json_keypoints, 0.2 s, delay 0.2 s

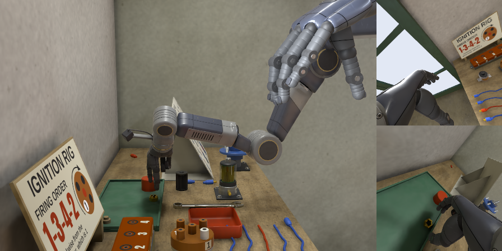R 552 -322 69, 0 0 -100, 2 -100 0, 59, tips 15 10 124, 24 83 125, 6 84 125, -10 40 66, -21 39 59. L 427 412 410, 0 0 -100, -100 0 0, 96, tips 15 12 123, 21 -106 124, 4 -106 125, -13 -107 122, -28 -104 102. Base. Camera 702 902 461, -20 -96 -17, -98 21 0
{"right": {"points": [552.0, -321.5, 188.5, 551.2, -282.4, 68.4, 552.5, -361.1, 68.6], "thumb": [15.4, 9.6, 124.5], "index": [24.0, 83.0, 125.2], "middle": [6.3, 83.7, 125.3], "ring": [-9.7, 40.3, 65.8], "little": [-21.0, 39.3, 59.3]}, "left": {"points": [427.7, 412.0, 530.1, 369.3, 411.6, 410.3, 485.3, 411.6, 409.9], "thumb": [15.0, 12.0, 123.1], "index": [21.1, -105.7, 124.2], "middle": [4.0, -106.2, 125.3], "ring": [-12.5, -106.9, 121.5], "little": [-28.1, -104.4, 102.2]}, "base": [0.0, 0.0, 0.000]}

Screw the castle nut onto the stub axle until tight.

{"right": {"points": [557.8, -320.9, 170.6, 558.4, -281.4, 50.7, 558.3, -360.0, 50.6], "thumb": [15.4, 9.7, 124.5], "index": [23.9, 83.2, 125.2], "middle": [6.3, 83.7, 125.2], "ring": [-9.8, 40.4, 65.9], "little": [-21.4, 39.3, 58.6]}, "left": {"points": [427.0, 411.8, 530.4, 368.7, 411.5, 410.5, 484.7, 411.5, 410.3]}}
